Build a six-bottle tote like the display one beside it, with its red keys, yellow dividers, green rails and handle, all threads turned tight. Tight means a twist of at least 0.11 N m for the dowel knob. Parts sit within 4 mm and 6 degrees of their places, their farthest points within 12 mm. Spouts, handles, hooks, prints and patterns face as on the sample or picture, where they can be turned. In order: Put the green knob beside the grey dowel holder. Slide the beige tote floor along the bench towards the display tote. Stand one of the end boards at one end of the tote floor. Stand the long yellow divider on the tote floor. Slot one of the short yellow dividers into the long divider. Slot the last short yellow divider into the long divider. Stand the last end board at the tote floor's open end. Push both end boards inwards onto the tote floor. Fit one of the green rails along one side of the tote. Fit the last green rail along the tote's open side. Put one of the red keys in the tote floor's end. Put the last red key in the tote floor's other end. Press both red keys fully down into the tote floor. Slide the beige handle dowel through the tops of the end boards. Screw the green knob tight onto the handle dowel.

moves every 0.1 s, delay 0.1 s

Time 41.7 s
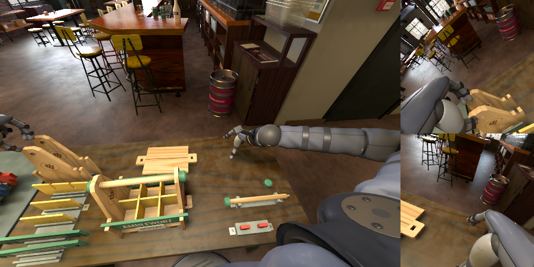C546 R530628359462592498494500600096t515488623i524605625m507606626r490541566l479539559e619560300 L357586328500600507510507401030t515475624i524430625m507431625r490460566l478461560e362561224

L499515499
L499518499
L500516500
L500510500
hold
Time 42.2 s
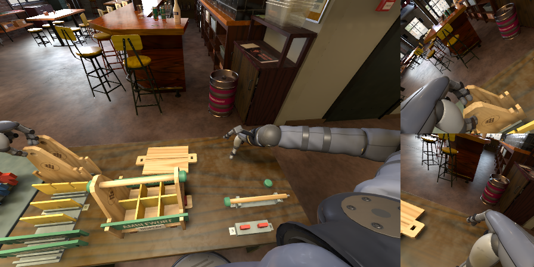C546 R530628359462592498494500600096t515488623i524605625m507606626r490541566l479539559e619560300 L357593327500600507510507401030t515475624i524430625m507431625r490460566l478461560e363563222

L500499500
hold
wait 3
Lt500494500i500504500m500505500
hold
Li500504500m500505500
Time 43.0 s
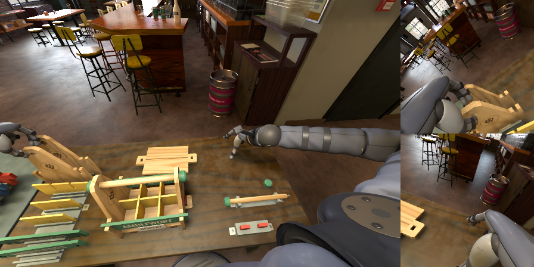C546 R530628359462592498494500600096t515488623i524605625m507606626r490541566l479539559e618560300 L357594327500600507510507401028t515474624i524431625m507431625r490460566l478461560e363563222

Lt500496500i500504500m500505500
Lt500496500i500504500m500505500
Lt500496500i500505500m500505500
Lt500495500i500505500m500505500
Lt500495500i500505500m500505500
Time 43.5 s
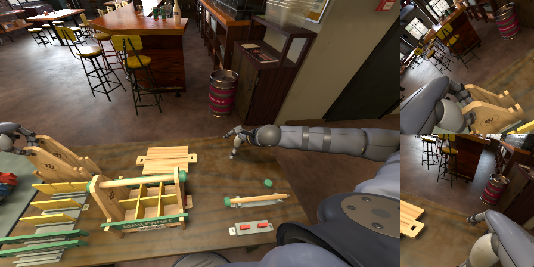C546 R530628359462592498494500600096t515488623i524605625m507606626r490541566l479539559e618560300 L357594327500600507510507401013t515467625i524438625m507440625r490460566l478461560e363563222

Lt499500500i500505500m499500500
Lt500497499i500501500m499502499
Lt501490497i499503499m499505498r500500499l501500499
Lt502483495i499505498m500508497r500500497l501500497
Lt502480493i499508497m500509496
